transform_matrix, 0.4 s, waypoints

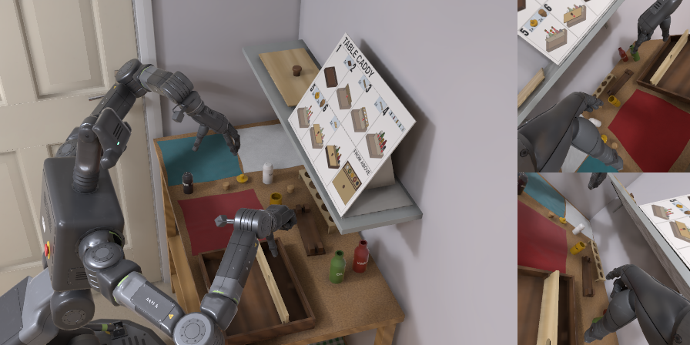R 543 -220 163, 35 0 -94, 60 77 22, 72, tips 15 -12 123, 15 105 123, 6 44 74, -10 40 66, -21 39 60. L 461 97 243, 0 0 -100, -90 44 0, 96, tips 15 12 123, 21 -106 124, 4 -106 125, -13 -107 122, -28 -104 102. Base. Camera 1 -1403 1468, 28 71 -64, 93 -35 2
right matrix: -0.722 0.600 0.345 0.543 0.639 0.769 0.002 -0.220 -0.264 0.222 -0.939 0.163; gripper: 0.072; thumb: 0.015 -0.012 0.123; index: 0.015 0.105 0.123; middle: 0.006 0.044 0.074; ring: -0.010 0.040 0.066; little: -0.021 0.039 0.060
left matrix: -0.441 -0.898 -0.001 0.461 -0.898 0.441 0.001 0.097 -0.001 0.001 -1.000 0.243; gripper: 0.096; thumb: 0.015 0.012 0.123; index: 0.021 -0.106 0.124; middle: 0.004 -0.106 0.125; ring: -0.013 -0.107 0.122; little: -0.028 -0.104 0.102
base: 0.000 0.000 0.000

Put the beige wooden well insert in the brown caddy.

right matrix: -0.722 0.600 0.345 0.543 0.639 0.769 0.002 -0.220 -0.265 0.222 -0.938 0.163; thumb: 0.016 -0.013 0.123; index: 0.015 0.106 0.124
left matrix: -0.510 -0.860 -0.004 0.459 -0.860 0.510 0.006 0.061 -0.003 0.006 -1.000 0.243
base: 0.007 0.000 0.070
